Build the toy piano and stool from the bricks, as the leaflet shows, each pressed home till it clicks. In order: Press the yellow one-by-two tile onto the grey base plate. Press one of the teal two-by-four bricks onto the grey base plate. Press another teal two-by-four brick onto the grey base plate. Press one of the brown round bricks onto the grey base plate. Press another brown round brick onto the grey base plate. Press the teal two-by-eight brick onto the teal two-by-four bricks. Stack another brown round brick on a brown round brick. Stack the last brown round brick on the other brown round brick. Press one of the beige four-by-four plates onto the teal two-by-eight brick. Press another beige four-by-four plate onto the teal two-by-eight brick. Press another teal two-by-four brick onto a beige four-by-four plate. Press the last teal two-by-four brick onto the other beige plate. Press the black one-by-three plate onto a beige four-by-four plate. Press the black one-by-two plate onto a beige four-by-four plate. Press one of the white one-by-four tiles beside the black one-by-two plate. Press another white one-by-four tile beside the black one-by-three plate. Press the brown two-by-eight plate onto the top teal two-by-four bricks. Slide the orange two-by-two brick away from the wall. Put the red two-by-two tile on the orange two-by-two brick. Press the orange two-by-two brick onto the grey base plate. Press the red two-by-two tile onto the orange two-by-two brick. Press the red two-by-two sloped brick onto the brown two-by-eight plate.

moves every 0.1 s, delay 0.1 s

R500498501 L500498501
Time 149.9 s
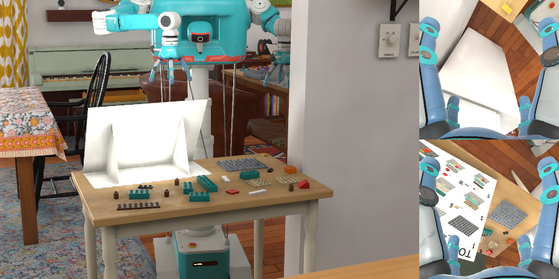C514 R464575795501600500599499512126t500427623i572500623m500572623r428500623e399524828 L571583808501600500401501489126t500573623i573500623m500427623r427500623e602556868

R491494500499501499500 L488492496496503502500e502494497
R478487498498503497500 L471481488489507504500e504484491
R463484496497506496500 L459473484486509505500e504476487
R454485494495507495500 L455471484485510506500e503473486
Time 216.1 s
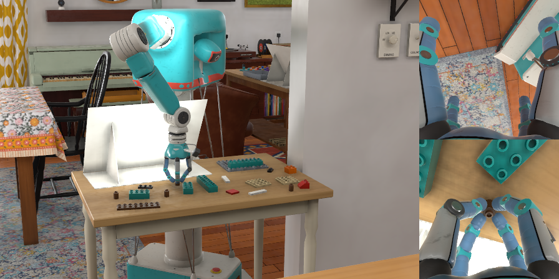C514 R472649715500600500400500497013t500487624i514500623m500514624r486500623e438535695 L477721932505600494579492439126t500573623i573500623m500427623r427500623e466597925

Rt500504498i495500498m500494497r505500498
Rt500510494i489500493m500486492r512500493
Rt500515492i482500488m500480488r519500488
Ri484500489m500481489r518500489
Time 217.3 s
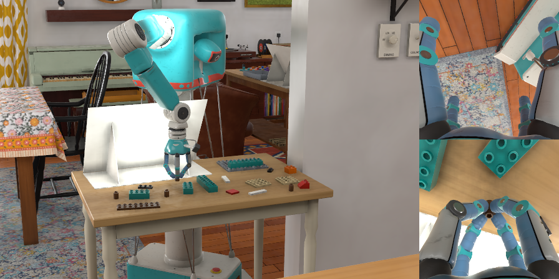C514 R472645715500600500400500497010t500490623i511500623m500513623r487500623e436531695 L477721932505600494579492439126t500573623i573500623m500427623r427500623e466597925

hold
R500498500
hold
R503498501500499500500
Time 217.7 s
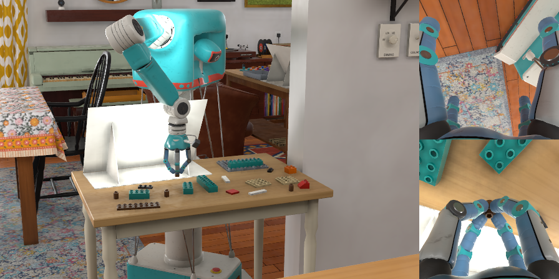C514 R472642715500600500400500497010t500489623i511500623m500513623r487500623e435529696 L477721932505600494579492439126t500573623i573500623m500427623r427500623e466597925

R515494506500495500500
R529490512500491500500
R540490518500487500500
R546491522500484500500e536514497
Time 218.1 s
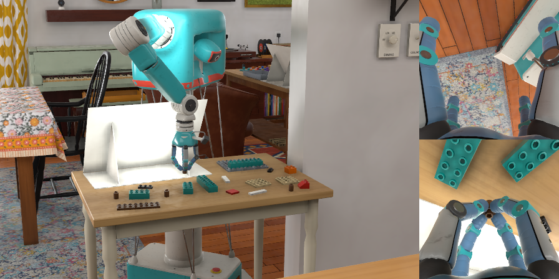C514 R481639718500600500401500488010t500489623i511500623m500513623r487500623e438530695 L477721932505600494579492439126t500573623i573500623m500427623r427500623e466597925

R547493525500484500500e542513498
R547494528500483500500
R545496530500483500500
R543496532500483500500m499479488
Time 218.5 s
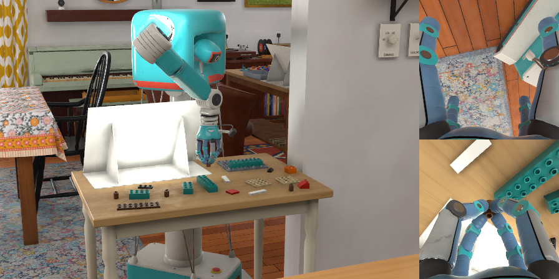C514 R501637729500600500407500463010t500489623i511500623m500513623r487500623e455536694 L477721932505600494579492439126t500573623i573500623m500427623r427500623e466597925

R542497534500483500500
R541498537500483500500m499479488e549513515
R538499538500483500500m499479488e548513519
R536499539500483500500i483500490m499479488e546512522
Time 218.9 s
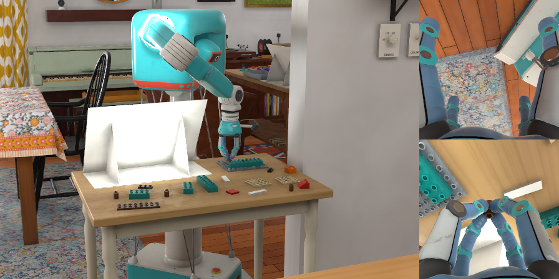C514 R519636744500600500419500441010t500489623i511500623m500513623r487500623e475543698 L477721931505600494579492439126t500573623i573500623m500427623r427500623e466597925

R533501542500483500500m499479488e544512525
R532502544500483499500m499479488e543512529
R529504545500484500500m499479488
R526506544500484500500m499479488
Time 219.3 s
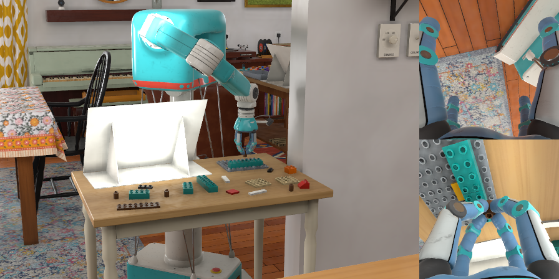C514 R534637762500600500437500423010t500489623i511500623m500513623r487500623e495548709 L477721932505600494579492439126t500573623i573500623m500427623r427500623e466597925

R522509539500486500500m498479488
R516512532500489500500m498479488
R510514521500493499500m498479487
R505514511500497499500m498479487
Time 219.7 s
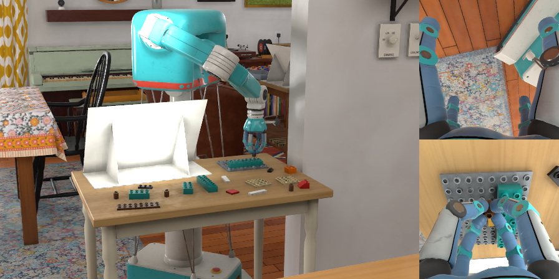C514 R542642778499600500452499412010t500489623i511500623m500513623r487500623e508554723 L477721932505600494579492439126t500573623i573500623m500427623r427500623e466597925

R501508504m498479487
R500502501m498479488
Rm498479488
Rm498479488
R500499500500499500500m498479487
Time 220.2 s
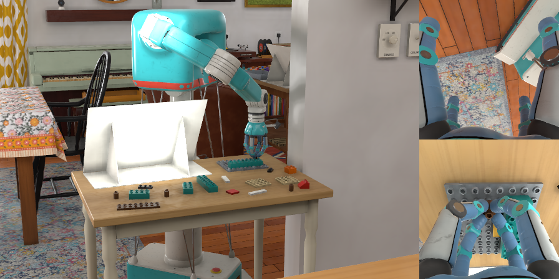C514 R543645780500600499454499411010t500489623i511500623m500513623r487500623e509557726 L477721932505600494579492439126t500573623i573500623m500427623r427500623e466597925

Rm498479487
R500500501m498479487
R500502501500500501500m498479488
R499503501t499514492m498479488
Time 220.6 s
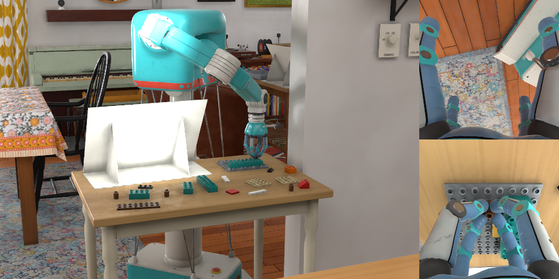C514 R543645780500600499454499411010t500489623i511500623m500513623r487500623e509557726 L477721932505600494579492439126t500573623i573500623m500427623r427500623e466597925

R499502501t499514492m498479488
R500501501500497500500t499514492m498479487
R500501501500490500500t499514492m498479487
R500502500t499514492m498479487
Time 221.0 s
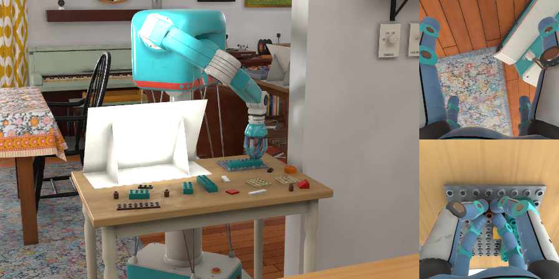C514 R543647780499600499456499410010t500490623i511500623m500513623r487500623e510558727 L477721932505600494579492439126t500573623i573500623m500427623r427500623e466597925

R499502500500504500500t499514492m498479487
R499503500500514500500t499514492m498479487
R499503500500518500500t499514492m498479487
R500504500t499514492m498479487
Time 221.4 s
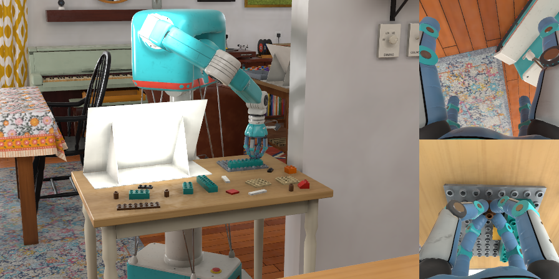C514 R543647780499600499454499411010t500490623i511500623m500513623r487500623e510558727 L477721932505600494579492439126t500573623i573500623m500427623r427500623e466597925

R500504500500496500500t499514492m497479487
R500501500500489500500t499514492m497479487
Rt499514492m497479487
Rt499514492m497479487
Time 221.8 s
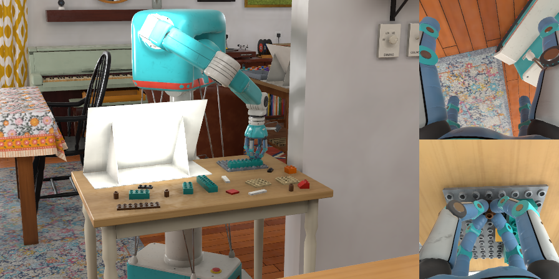C514 R543648780499600499453499412010t500490623i511500623m500513623r487500623e509559727 L477721932505600494579492439126t500573623i573500623m500427623r427500623e466597925

Rt499514492m497479487
Rt499514492m497479487
R500501500t499514492m497479487
R500503500t499514492m497479487
R500505500t499514492m497479487
R500506500t499514492m497479487
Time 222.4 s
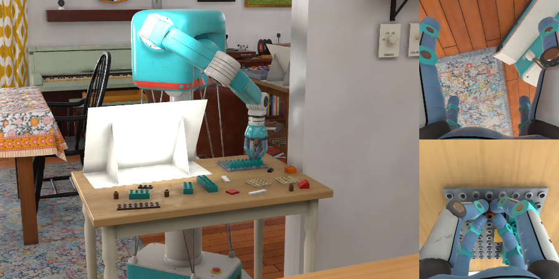C514 R543648780499600499454499411010t500490623i511500622m500513623r487500623e509559727 L477721932505600494579492439126t500573623i573500623m500427623r427500623e466597925

R500504500t499514492m497479487
R499500500t499514492m497479487
R500499500i482500489m500479488r519500489
R500499500
hold
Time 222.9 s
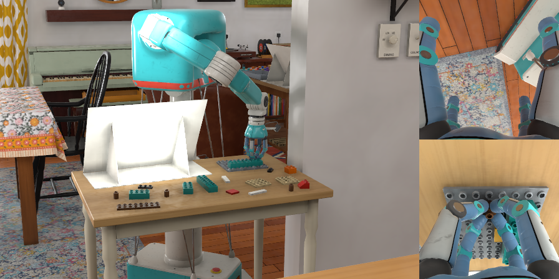C514 R543648780499600500454499411010t500490623i511500622m500513623r487500623e509559727 L477721932505600494579492439126t500573623i573500623m500427623r427500623e466597925

hold
Rt500511494i486500492m500484491r515500492
Rt500504499i495500498m500494498r505500498
Rt500499500i501500500m500501500r499500500
Rt500498500i502500500m500502500r498500500
Rt500497499i503500499m500503499r497500499
Rt500496499i504500499m500504499r497500499
Ri503500500m500503500r497500500
